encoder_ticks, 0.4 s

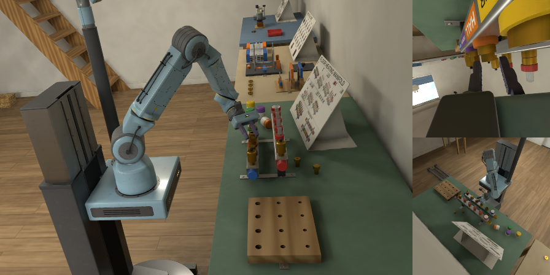R joints -16 36 30 120 -101 94 -52, 475 137 938, 41 -71 -57, 87 50 0, 30. Torso joints 488. Base. Camera 536 -1172 1591, -15 89 -44, 99 11 -11
1861,2461,2385,3415,899,3112,1455,30,488,0,0,2048

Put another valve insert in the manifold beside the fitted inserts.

1937,2376,2419,3346,1001,3066,1494,37,488,0,0,2048
